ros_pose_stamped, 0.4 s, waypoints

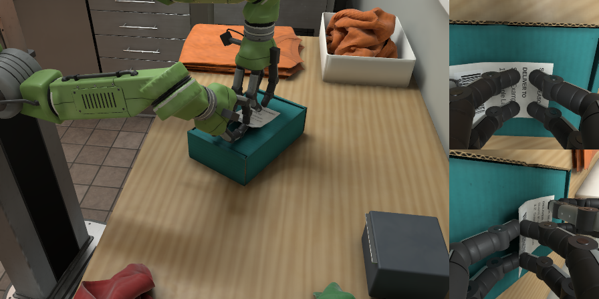R 523 -6 98, 24 73 -64, 20 61 77, 0, tips 19 -8 144, 18 2 143, -18 0 143, -18 -10 144. L 541 68 100, -1 -2 -100, 37 93 -2, 7, tips 18 12 146, 18 -12 147, -18 -12 147, -18 11 146. Base. Camera 709 -727 613, -22 75 -63, 96 28 0
right_pose: {position: {x: 0.5232, y: -0.0056, z: 0.0979}, orientation: {x: 0.144, y: 0.894, z: 0.418, w: 0.069}}
right_gripper: {position: 0.0000}
right_thumb: {thumb_x: 0.0186, thumb_y: -0.0080, thumb_z: 0.1445}
right_index: {index_x: 0.0184, index_y: 0.0019, index_z: 0.1435}
right_middle: {middle_x: -0.0184, middle_y: 0.0003, middle_z: 0.1432}
right_ring: {ring_x: -0.0184, ring_y: -0.0098, ring_z: 0.1443}
left_pose: {position: {x: 0.5405, y: 0.0680, z: 0.1001}, orientation: {x: -0.190, y: -0.982, z: 0.008, w: 0.003}}
left_gripper: {position: 0.0074}
left_thumb: {thumb_x: 0.0184, thumb_y: 0.0117, thumb_z: 0.1462}
left_index: {index_x: 0.0184, index_y: -0.0118, index_z: 0.1467}
left_middle: {middle_x: -0.0184, middle_y: -0.0117, middle_z: 0.1468}
left_ring: {ring_x: -0.0184, ring_y: 0.0110, ring_z: 0.1464}
base: {forward: 0.0000, left: 0.0000, turn_left: 0.000}

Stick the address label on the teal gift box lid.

right_pose: {position: {x: 0.5234, y: -0.0057, z: 0.0980}, orientation: {x: 0.144, y: 0.894, z: 0.418, w: 0.069}}
right_thumb: {thumb_x: 0.0186, thumb_y: 0.0160, thumb_z: 0.1295}
right_index: {index_x: 0.0184, index_y: -0.0242, index_z: 0.1264}
right_middle: {middle_x: -0.0184, middle_y: -0.0238, middle_z: 0.1272}
right_ring: {ring_x: -0.0184, ring_y: 0.0181, ring_z: 0.1264}
left_pose: {position: {x: 0.5404, y: 0.0658, z: 0.0899}, orientation: {x: -0.190, y: -0.982, z: 0.003, w: 0.002}}
left_index: {index_x: 0.0184, index_y: -0.0114, index_z: 0.1466}
left_middle: {middle_x: -0.0184, middle_y: -0.0113, middle_z: 0.1467}
left_ring: {ring_x: -0.0184, ring_y: 0.0113, ring_z: 0.1465}
base: {forward: 0.0001, left: 0.0001, turn_left: 0.000}
